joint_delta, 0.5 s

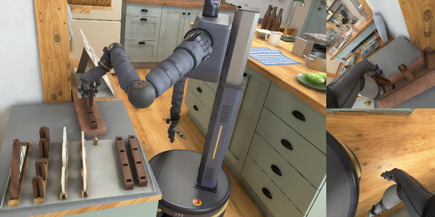R joints 21 25 -126 40 -124 11 -94, 121 -309 288, -65 17 -74, 69 -29 -67, 96, tips 15 -12 123, 21 106 124, 4 106 125, -13 107 122, -28 104 102. L joints 47 63 -53 127 36 -98 85, 480 315 847, 0 1 -100, -82 -57 -1, 20, tips 15 -28 124, 23 -64 125, 6 -63 125, -10 -42 56, -22 -42 51. Torso joints 602. Base. Camera -10 1325 1413, 14 -87 -48, -97 -22 12

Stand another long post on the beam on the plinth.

R500500500500501500499500 L483499492493482518506485t503477492i498512496m500511495r500500500l501500500 B500500500
